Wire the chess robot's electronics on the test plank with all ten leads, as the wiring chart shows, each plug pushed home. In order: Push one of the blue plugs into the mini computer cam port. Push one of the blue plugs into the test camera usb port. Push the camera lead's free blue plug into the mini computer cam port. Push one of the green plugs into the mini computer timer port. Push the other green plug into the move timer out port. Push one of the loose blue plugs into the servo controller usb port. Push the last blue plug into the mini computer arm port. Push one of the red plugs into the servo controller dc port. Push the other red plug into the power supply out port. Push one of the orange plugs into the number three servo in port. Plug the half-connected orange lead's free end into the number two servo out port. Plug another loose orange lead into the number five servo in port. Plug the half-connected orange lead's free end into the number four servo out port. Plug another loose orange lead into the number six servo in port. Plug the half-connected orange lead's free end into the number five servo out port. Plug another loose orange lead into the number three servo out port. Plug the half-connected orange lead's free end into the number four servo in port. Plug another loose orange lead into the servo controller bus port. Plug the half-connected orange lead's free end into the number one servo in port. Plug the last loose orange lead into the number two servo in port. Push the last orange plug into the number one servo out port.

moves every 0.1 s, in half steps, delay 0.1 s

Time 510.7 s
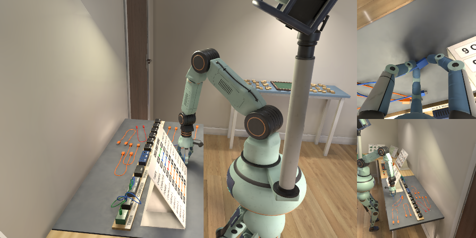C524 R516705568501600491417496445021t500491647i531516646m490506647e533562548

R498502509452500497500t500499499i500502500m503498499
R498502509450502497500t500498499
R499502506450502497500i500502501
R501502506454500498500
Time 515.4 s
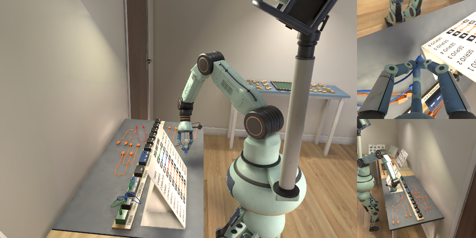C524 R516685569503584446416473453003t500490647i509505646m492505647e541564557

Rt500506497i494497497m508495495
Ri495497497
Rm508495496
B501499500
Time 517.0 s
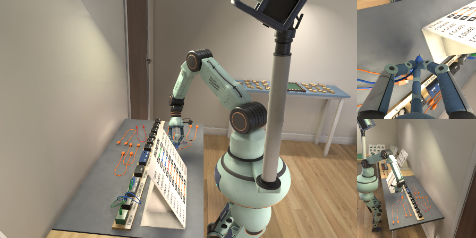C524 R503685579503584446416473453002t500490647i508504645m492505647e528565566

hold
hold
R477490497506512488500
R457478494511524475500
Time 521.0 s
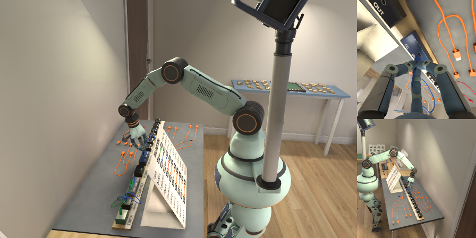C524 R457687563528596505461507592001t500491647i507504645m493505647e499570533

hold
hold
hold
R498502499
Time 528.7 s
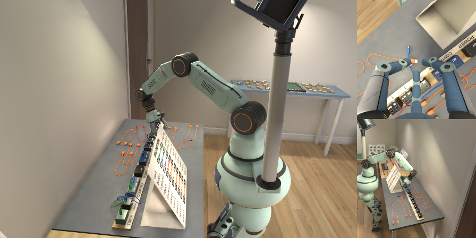C524 R482675579541587472413527458027t500478647i518511647m481511647e510570553

R533526509461450507500
R533528509459450510500
R535530510458452512500
R540534511458452512500
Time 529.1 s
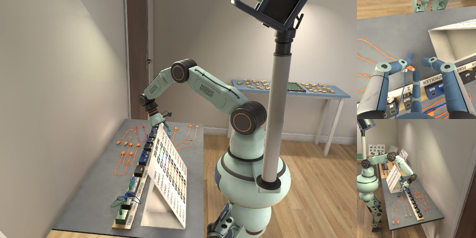C524 R490681581547580463435503424027t500478647i518511647m481511647e510579558

R539544509456454514500
R533554509458458514500
R520560506474474510500
R509558502489488505500
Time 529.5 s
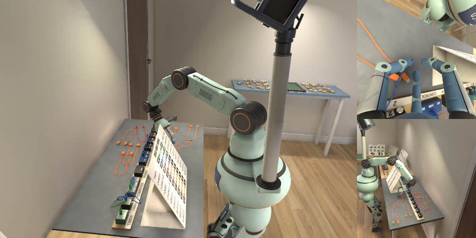C524 R497691583553572455463472411027t500478647i518511647m481511647e510592563

R502536500
hold
hold
R500500500
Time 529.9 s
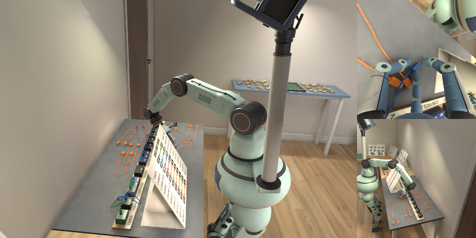C524 R498697583553572455466470411027t500478647i518511647m481511647e509595564

R500502498
R497508486
R494516475500498500500
R495522477
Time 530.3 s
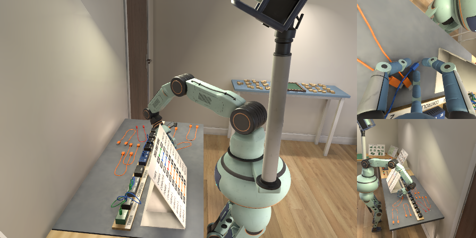C524 R497698581553572455466470411027t500478647i518511647m481511647e508596563

R497524488
R500522498
R500520500
R500514500
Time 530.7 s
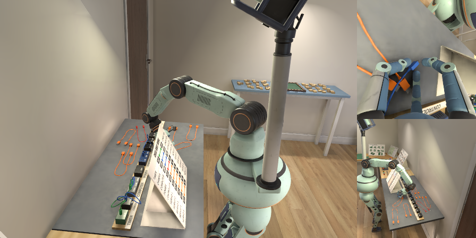C524 R497703579554572456467470411027t500478647i518511647m481511647e507599563

hold
hold
Rt500504500i496497500m502497501
hold
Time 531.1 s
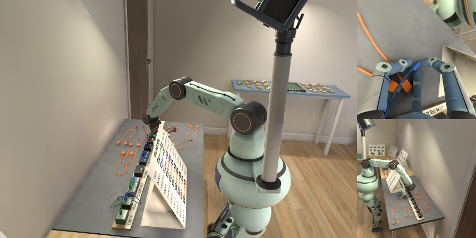C524 R497704579554572456467470411024t500480646i518511647m483511646e507599563

Rt500504500i495497500m503497500
Rt500504500i495497500m503496500
Rt500501500i498499499m500498500
Rt500503499i495497497m505496498
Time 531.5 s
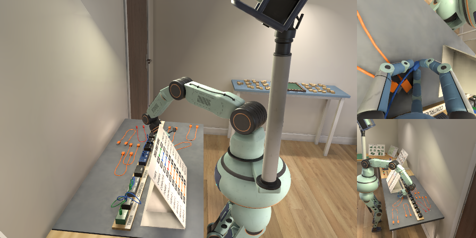C524 R497704579554572456467470411013t500486646i512507647m488508646e507600563

Rt500507497i491495495m509494495
Ri491495495
Rt500503499i494497498m504497498
R500502500t500503499i493496497m505496498
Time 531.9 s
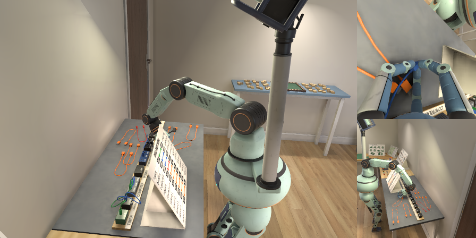C524 R497704579554572456467470411008t500488645i511506645m490507645e507600563

Rt500504498m505496497
R500504500t500505498i492495496m507495496
hold
hold
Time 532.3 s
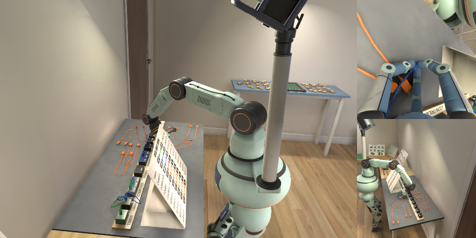C524 R497704579554572455467470411008t500488646i511506646m491507645e507600563

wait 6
R500472500502502500500
R496438499506508499500
R487416497516526490500t500505497i496498498m506494496
R476410495526544481500t500503498i501501500m503496498
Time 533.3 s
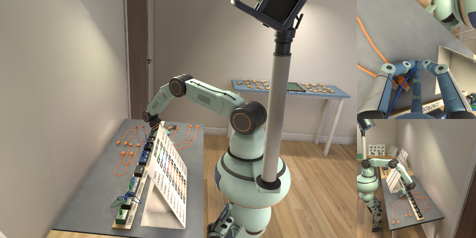C524 R496696579552573455462473412005t500488646i507504644m491507645e509590561

R468418495530554479500i500501500m503495498
R464430494529556477500t500504498i499500500m504494497
R465442492527556475500t500505497i497499499m505494496
R464448488527558475500t500506497m506493496
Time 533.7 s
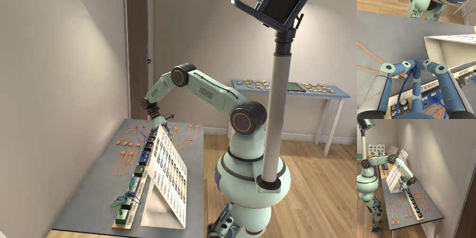C524 R489679577546575452427500431005t500488645i507504644m490506645e510579559

R463458482525558476500
R460466477523558476500
R459474473523558474500m505493496
R458478469523560474500
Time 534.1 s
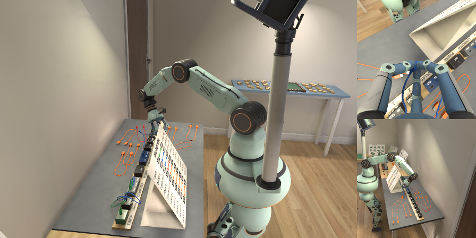C524 R480670573538577448408526471005t500488645i507504644m491506645e510574556

R459486466521560475500
R461490466518560473500
R465496465516560474500
R467498463516560472500
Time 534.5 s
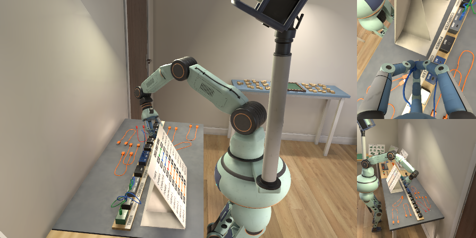C524 R471667565529578445412545517005t500488645i507504644m490506645e509572552

R470500458514562472500i499500500m505492496
R471500455514562472500
R477502456512560471500
R481504453509560469500
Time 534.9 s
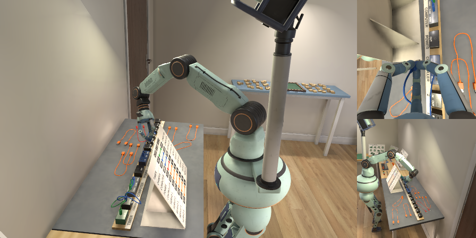C524 R465667556520579442441557557005t500488645i507504644m490506645e508568548

R483504453510560471500
R486506450507560470500
R490506447505560470500
R492508447505560468500
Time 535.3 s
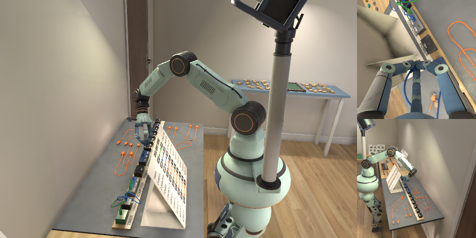C524 R461668545511578439487562577005t500488645i507504644m490506645e508563544

R492508447503560469500i501500500m506491495
R491512445503560469500
R491514443500560467500
R488516439499560467500t500506498i495498497m507496496
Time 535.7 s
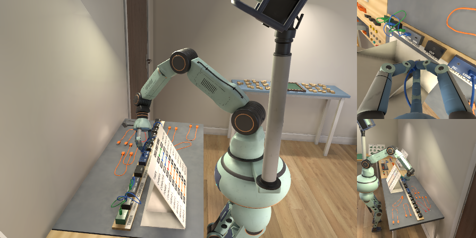C524 R458670533502578438537557573005t500488645i508504644m490506645e508560539

R483520436497560468500
R481524435497558468500
R480538433494558466500
R481552437495556468500
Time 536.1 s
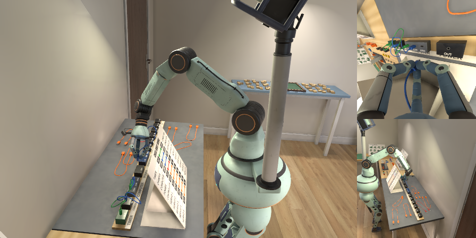C524 R454675519493577436577545546004t500488646i507504644m491507645e504560533

R488560460495536479500
R497558486498514492500
R500536498500504498500
R500514500t500503499i498499500m504496498
